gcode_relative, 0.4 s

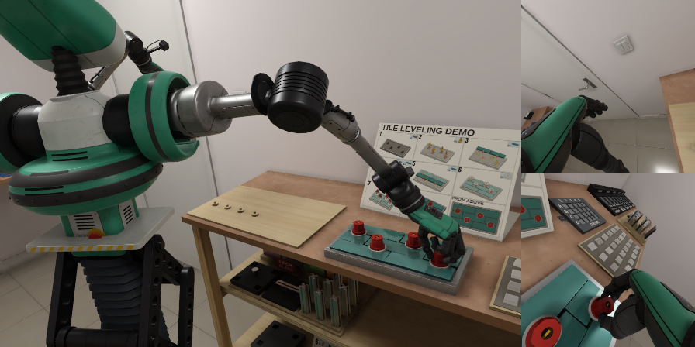R 64 -770 907, 1 0 -100, -37 -93 0, 18, tips 14 30 123, 24 64 125, 6 62 124, -9 40 63, -21 39 57. L 547 61 1295, 0 0 -100, -100 0 0, 96, tips 15 12 123, 21 -106 124, 4 -106 125, -13 -107 122, -28 -104 102. Base. Camera -705 -555 1412, 92 21 -33, 18 -97 -13

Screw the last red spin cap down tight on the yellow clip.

T1 G91 G1 X0.8 Y0.9 Z-0.9 A0.2 B0.3 C-32.3 S2.7
T1 M100 (thumb) 1.3 6.6 -3.6
T1 M100 (index) -0.5 -3.9 -2.5
T1 M100 (middle) 0.4 -3.6 -1.7
T1 M100 (ring) -0.4 -0.1 -4.3
T1 M100 (little) 0.2 0.9 -2.6
